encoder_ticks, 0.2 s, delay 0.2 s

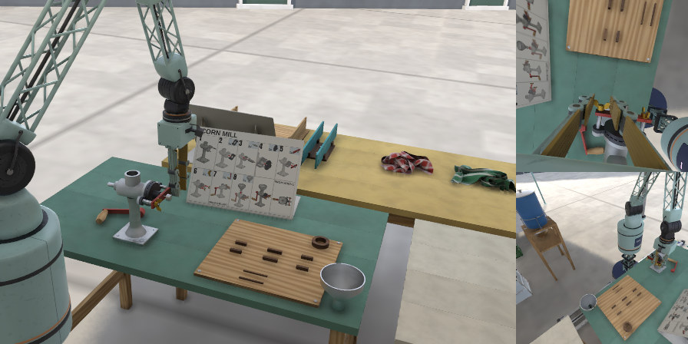R joints 26 32 133 -1 15 65, 526 -241 185, 0 -1 -100, -100 -1 0, 39. Torso joints 219. Base. Camera -891 -976 1010, 86 28 -43, 33 -94 5
2341,2409,3557,2037,2223,2786,39,219,0,0,2048

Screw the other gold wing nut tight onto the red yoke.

2339,2409,3558,2042,2222,2783,50,219,0,0,2048
